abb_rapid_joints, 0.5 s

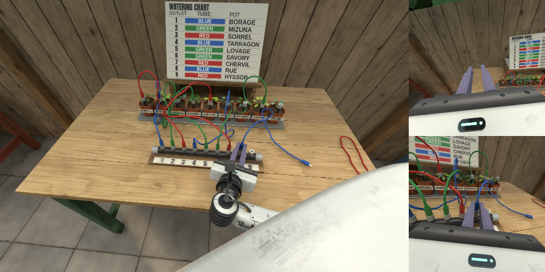R joints -3 25 -46 116 -61 -98 88, 417 -308 83, 68 -69 -25, -72 -70 -1, 13. L joints 95 50 -66 87 -104 51 -165, 700 218 505, 85 -39 -36, -42 -91 0, 24. Torso joints 405. Base. Head -25 49. Camera 140 -32 570, 59 -28 -76, -43 -90 0
T_ROB_R: MoveAbsJ [-2.9,25.2,-46.3,115.9,-61.0,-97.7,87.8], vmax, fine, tool0;
T_ROB_R: g_MoveTo 13.4;
T_ROB_L: MoveAbsJ [95.1,49.9,-65.7,87.0,-104.1,51.2,-164.6], vmax, fine, tool0;
T_ROB_L: g_MoveTo 24.2;
Set_torso [404.5];
Set_base [0.0,0.0,0.0];
Set_head [-25.2,49.1];

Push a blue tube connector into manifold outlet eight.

T_ROB_R: MoveAbsJ [-3.0,24.4,-46.3,115.1,-61.1,-98.5,87.5], vmax, fine, tool0;
T_ROB_R: g_MoveTo 0.1;
T_ROB_L: MoveAbsJ [95.1,49.8,-65.8,87.0,-104.2,51.2,-164.6], vmax, fine, tool0;
Set_base [-0.1,-0.1,0.0];
